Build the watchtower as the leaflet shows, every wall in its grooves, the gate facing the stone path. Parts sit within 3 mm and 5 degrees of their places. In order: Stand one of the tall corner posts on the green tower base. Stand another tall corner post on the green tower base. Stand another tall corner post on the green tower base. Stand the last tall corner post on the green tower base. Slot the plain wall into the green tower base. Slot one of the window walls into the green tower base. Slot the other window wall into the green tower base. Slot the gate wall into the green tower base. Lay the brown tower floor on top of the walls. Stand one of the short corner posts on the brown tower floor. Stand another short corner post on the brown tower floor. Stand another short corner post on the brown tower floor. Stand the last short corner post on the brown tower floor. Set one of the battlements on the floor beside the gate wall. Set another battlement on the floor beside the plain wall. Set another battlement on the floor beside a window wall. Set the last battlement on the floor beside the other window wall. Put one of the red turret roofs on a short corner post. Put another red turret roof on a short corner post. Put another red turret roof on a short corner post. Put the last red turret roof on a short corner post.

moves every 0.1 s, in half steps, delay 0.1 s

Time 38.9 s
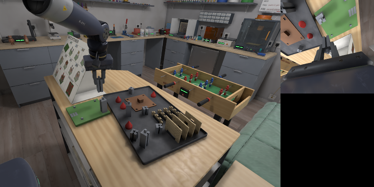C530 R455578403489598517412499453023e439481321

R473558510502476502500
R486544503502486502500
R498522496
hold
R502500498
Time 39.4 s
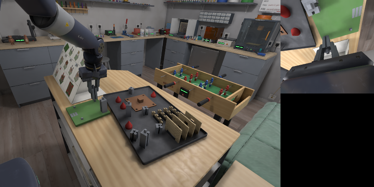C530 R448590406486598515422498437023e439486329

hold
hold
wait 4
R500500498
R500504498
R500508498
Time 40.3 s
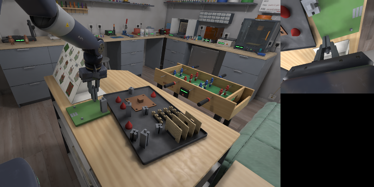C530 R448591406486598516422499438023e439486329

R500508498
R500508498
R500508496
R500508498
hold
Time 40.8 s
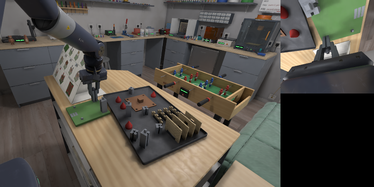C530 R448594406486598515422499438023e439487330

hold
hold
R500498498500500500512
hold
hold
hold
